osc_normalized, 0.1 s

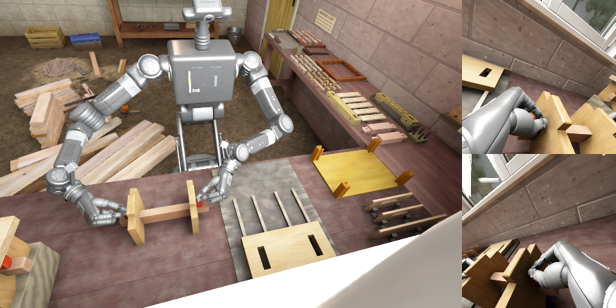R 581 -349 111, 3 89 -45, 100 -2 2, 0, tips 27 43 124, 23 52 126, 6 45 62, -10 43 56, -22 41 51. L 579 -99 115, 15 -89 -44, -99 -15 -2, 0, tips 17 -39 125, 18 -49 125, 6 -45 63, -10 -43 57, -22 -42 52. Base. Camera 983 -146 792, -64 22 -73, 24 97 8

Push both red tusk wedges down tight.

[0.005, -0.015, 0.049, 0.016, -0.011, -0.007, 1.00, 0.000, 0.000, 0.000, 0.000, 0.000, 0.000, 0.000, 0.000, 0.000, 0.000, 0.000, 0.000, 0.000, 0.000, 0.000, -0.001, 0.001, 0.051, -0.012, -0.012, -0.006, 1.00, 0.000, 0.000, 0.000, 0.000, 0.000, 0.000, 0.000, 0.000, 0.000, 0.000, 0.000, 0.000, -0.002, 0.000, -0.006, 0.000, 0.000, 0.000]
